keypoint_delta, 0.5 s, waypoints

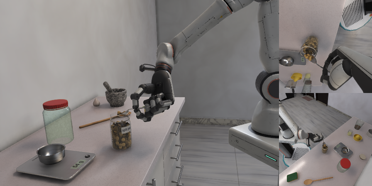R -32 262 855, -65 13 -74, 31 94 -10, 0, tips 27 56 154, 29 74 156, 9 64 89, -15 61 79, -31 59 73. Camera 430, -1 23 97, 100 6 0

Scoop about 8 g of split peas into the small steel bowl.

R511514508521494483511496491t503513493i500487492m500500500r501500500l501500500
